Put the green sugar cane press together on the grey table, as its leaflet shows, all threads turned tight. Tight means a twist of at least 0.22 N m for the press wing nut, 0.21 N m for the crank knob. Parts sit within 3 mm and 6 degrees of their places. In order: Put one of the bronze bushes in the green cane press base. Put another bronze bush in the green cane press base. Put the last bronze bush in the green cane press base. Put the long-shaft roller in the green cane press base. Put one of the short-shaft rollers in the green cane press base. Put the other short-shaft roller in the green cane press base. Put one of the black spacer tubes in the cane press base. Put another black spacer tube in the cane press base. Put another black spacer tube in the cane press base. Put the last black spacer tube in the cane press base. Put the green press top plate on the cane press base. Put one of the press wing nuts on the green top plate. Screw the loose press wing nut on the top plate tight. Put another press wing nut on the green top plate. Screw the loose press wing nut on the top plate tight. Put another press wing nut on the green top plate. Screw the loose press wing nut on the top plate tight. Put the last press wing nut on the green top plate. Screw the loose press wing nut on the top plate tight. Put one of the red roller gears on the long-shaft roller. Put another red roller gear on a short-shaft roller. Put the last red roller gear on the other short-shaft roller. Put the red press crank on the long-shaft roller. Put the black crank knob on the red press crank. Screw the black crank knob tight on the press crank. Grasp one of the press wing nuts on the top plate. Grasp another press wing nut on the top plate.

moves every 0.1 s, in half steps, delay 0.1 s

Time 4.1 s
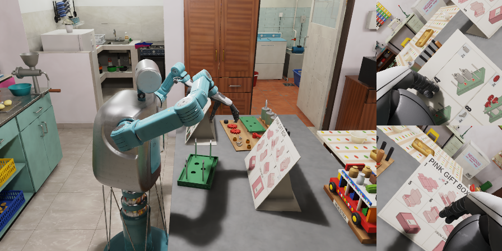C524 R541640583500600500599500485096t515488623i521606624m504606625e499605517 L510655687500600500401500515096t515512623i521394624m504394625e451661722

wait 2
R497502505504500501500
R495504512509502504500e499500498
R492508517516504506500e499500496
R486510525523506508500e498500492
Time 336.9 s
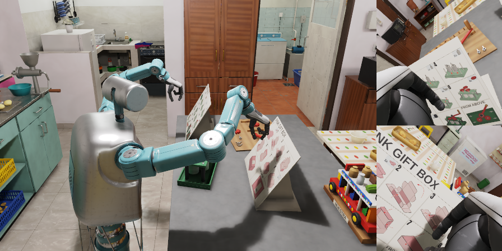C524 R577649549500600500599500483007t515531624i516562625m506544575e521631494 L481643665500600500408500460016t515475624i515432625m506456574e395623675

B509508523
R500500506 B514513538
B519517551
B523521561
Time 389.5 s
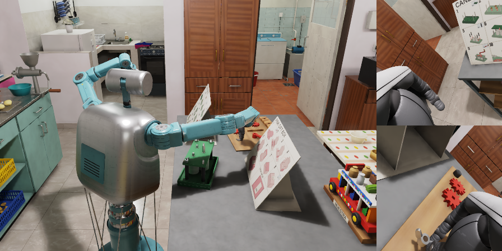C524 R579701653500600500488500599000t515538624i517552625m506543567e543644573 L425643720500600501436500423016t515475624i515432625m506456574e342623690

R500482500
R500490500
Rm500501498
hold
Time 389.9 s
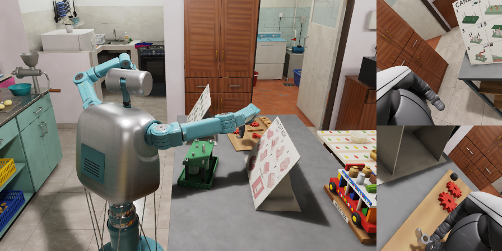C524 R579698653499600500488499599000t515538624i517552625m507543564e542642573 L425643720500600501436500423016t515475624i515432625m506456574e342623690

hold
R488492493500498500500
R475482484500494500500
R460468474502492499500
R445460465502492499500e508464431
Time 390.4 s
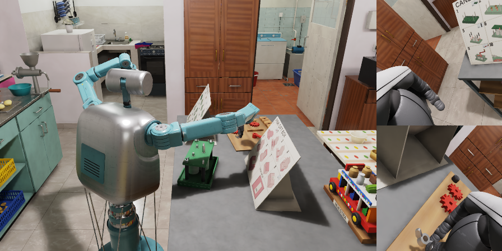C524 R576696652500600500486499599000t515538624i517552625m506544563e543640569 L425643720500600500436500424016t515475624i515432625m506456574e342623690

R433450458502490501500e502456423
R425444454501486502500e498464424
R420440451501484502500e495474429
R420440450501486502500e493482429
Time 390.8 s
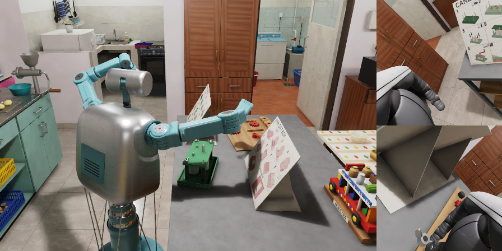C524 R562686643500600502479498598000t515538624i517552625m506544563e544632553 L425643720500600501436500424016t515475624i515432625m506456574e342623690

R420440451502486501500e491486436
R420440451502486501500e488486441
R420442451501486502500
R422440451501486502500
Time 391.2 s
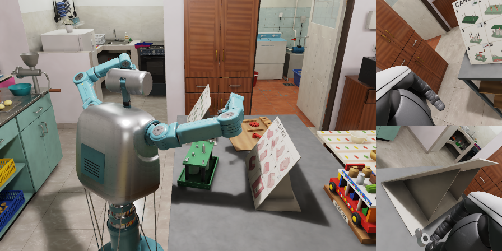C524 R545673633500600504469496595000t515538624i517552625m506544563e542629539 L425644720500600500436500423016t515475624i515432625m506456574e342624690

R422442451501486502500
R425444454501486504500
R437452461501488504500
R450460470501490502500e491490482
